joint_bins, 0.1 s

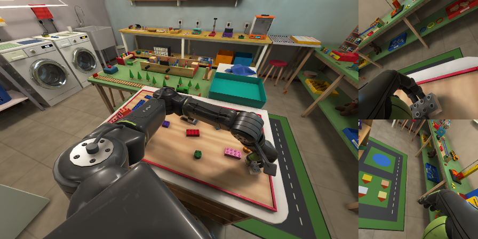R joints -9 82 53 111 87 -98 15, 357 -467 254, 0 0 -100, 100 0 0, 96, tips 15 -12 123, 21 106 124, 4 106 125, -13 107 122, -28 104 102. L joints 75 31 -78 120 54 -73 46, 418 -6 53, 0 0 -100, -74 67 0, 26, tips 15 -25 124, 24 -65 126, 7 -66 125, -10 -41 60, -21 -40 54. Torso joints 315. Base. Head 44 45. Camera 79 55 486, 50 50 -71, 70 -71 0

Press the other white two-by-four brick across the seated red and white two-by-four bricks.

128 128 128 128 128 128 128 255 128 128 128 128 128 128 128 128 128 128 128 128 128 128 128 133 137 133 129 134 123 131 29 128 128 128 128 128 128 128 128 128 128 128 128 128 128 127 129 128 128 128 128 128
